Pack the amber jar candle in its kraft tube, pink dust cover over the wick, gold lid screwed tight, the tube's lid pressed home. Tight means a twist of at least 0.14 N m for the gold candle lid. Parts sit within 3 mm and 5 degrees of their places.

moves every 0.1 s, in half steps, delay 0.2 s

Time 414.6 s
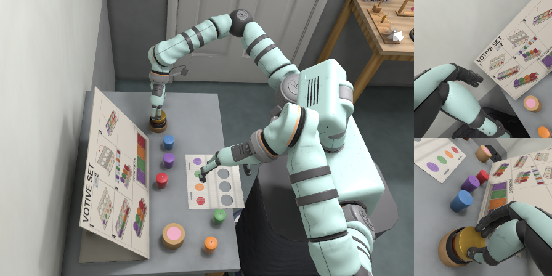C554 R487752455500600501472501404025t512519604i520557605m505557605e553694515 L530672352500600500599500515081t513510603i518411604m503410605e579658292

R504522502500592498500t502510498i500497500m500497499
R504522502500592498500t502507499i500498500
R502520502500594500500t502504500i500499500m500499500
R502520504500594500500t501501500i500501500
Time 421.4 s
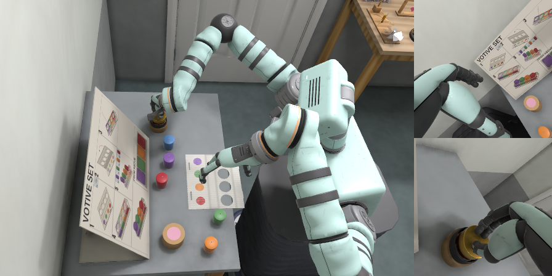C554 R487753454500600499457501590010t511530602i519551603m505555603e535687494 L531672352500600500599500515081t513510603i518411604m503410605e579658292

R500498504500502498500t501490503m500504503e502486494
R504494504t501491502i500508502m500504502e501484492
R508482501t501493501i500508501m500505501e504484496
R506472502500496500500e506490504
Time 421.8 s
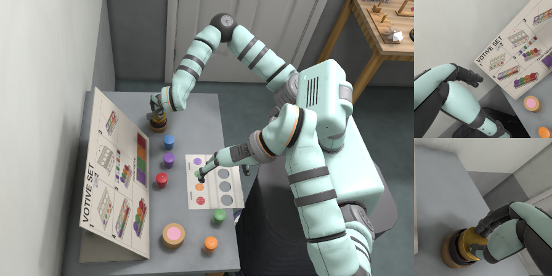C554 R487752455501600499458501591019t512524604i520554605m505557605e535684493 L530672352500600500599500515081t513510603i518411604m503410605e579658292

R504476500500476500500
R504490500500452500500
R502498502500426500500t500499500
R502504504500408500500t500502500i500497500m500497500
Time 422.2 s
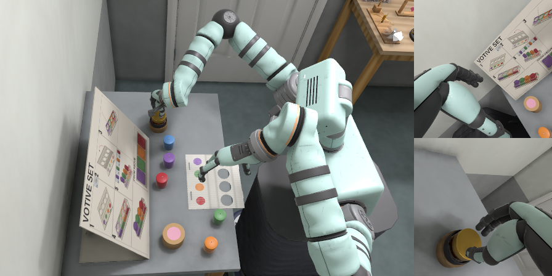C554 R487748454501600499447501585030t513518605i520561605m505561605e539684498 L530671352500600500599500514081t513510603i518411604m503410605e579657292

R504504504498398500500t500506499i500498499m500498499
R504502504498396500500t500502500i500498500m500498500
R504502504498396502500t500505499i500498500m500498499
R502504502496400502500t501510498i500495500m500495499
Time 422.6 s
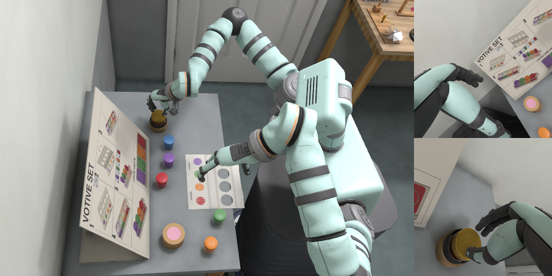C554 R488749455502600500405502531025t513521604i520559605m505559605e551690512 L530672352500600500599500514081t513510603i518411604m503410605e579657292

R500502500496416500500t500501500i501500500m500499500
R500498500498438502500t500496501i500501500m500501501
R502498500498466502500
R502498500
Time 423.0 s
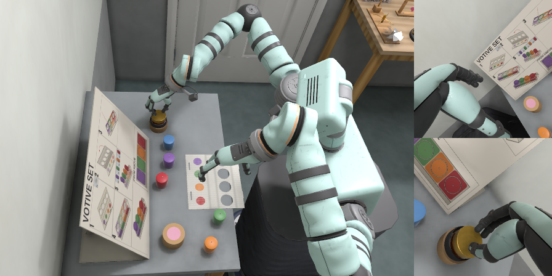C554 R488750456502600500407502464018t513526603i520557605m505556604e559692518 L530672353500600500599500515081t513510603i518411604m503410605e579657292

hold
hold
hold
hold
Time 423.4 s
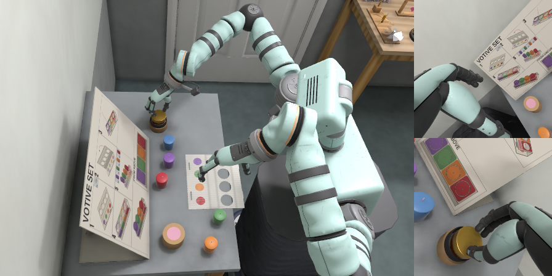C554 R488750456501600500410501455025t513521605i520558605m505558605e560692518 L530672352500600500599500514081t513510603i518411604m503410605e579657292

hold
R504500500
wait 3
R500500496
R500506494
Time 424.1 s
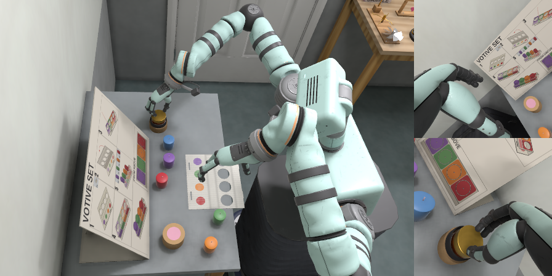C554 R488750456501600500410501456025t513521605i520558605m505558605e560692518 L530672352500600500599500515081t513510603i518411604m503410605e579657292

R500510494
R500510498
R502510500500508500500
R502516500502524498500
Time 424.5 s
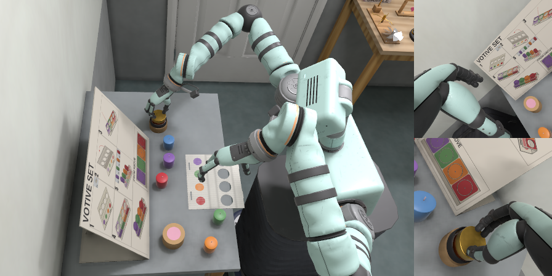C554 R488752455501600500410500456025t513520605i520558605m505558605e559693518 L530672352500600500599500515081t513510603i518411604m503410605e579657292

R502522500502544498500
R502526502500564498500
R502528502500580498500
R500528504502590498500t506500501
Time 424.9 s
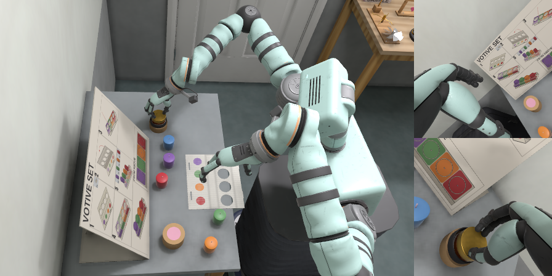C554 R488752454501600500401501485025t508521604i520557605m506559605e556693516 L531672352500600500599500515081t513510603i518411604m503410605e579657292

R502530504502594498500t508500501i500502501m499498501
R502530504500596498500t510500501
R502530504500594498500t512500501i500504501
R502530504502588498500t513500501i500505502
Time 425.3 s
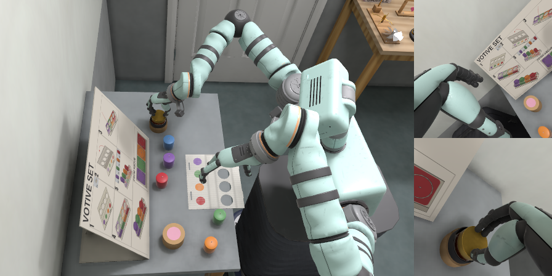C554 R488752454501600499413501550024t506521604i520555604m506558604e544693507 L531672352500600500599500515081t513510603i518411604m503410605e579658292

R502530504502574498500t514500501m499499502
R502530504502556498500t516500501i500506502
R502530504500538496500i500507502
Rt507502500i500509502
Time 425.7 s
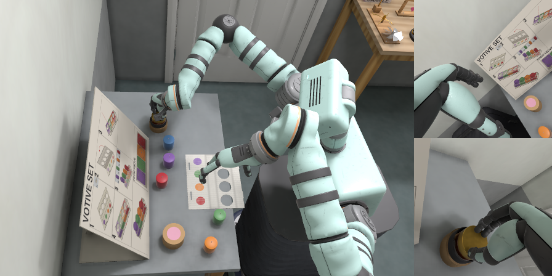C554 R487752454500600501451499587025t516519605i520554604m505558605e535690496 L530672352500600500599500515081t513510603i518411604m503410605e579658292

R506528506498506496500t504502500i500510502
Ri500511502
Rt500501500i500513503
Rt498500500m500499503
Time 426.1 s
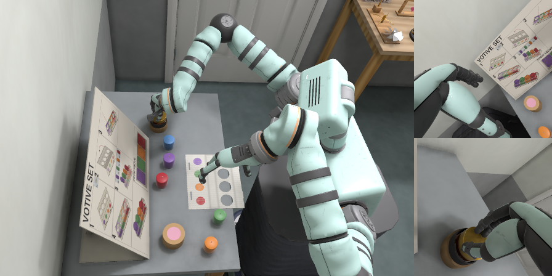C554 R487752454499600501457499590022t522521605i520553604m505558604e534686493 L530672352500600500599500515081t513510603i518411604m503410605e579658292

R500488504498502496500t496495500i500520502m500505503
R504466504t494487500i499528500m500512503
R509458487496496498500t492484499i499521497m500517499
R517466457498488498500t494482499i500511498m500518498
R520476424500478500500t496484500i501507500m500516498
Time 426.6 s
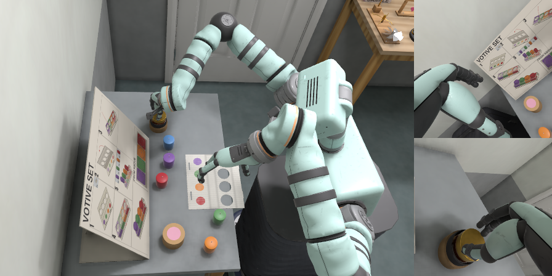C554 R487748454501600500457500590044t518514605i519575606m505566608e536682493 L529672352500600500599500514081t513510603i518411604m503410605e579658292

R522484398498468500500i501503501m500510499
R521492386498460500500
R521496382498454500500
R523496382498450498500
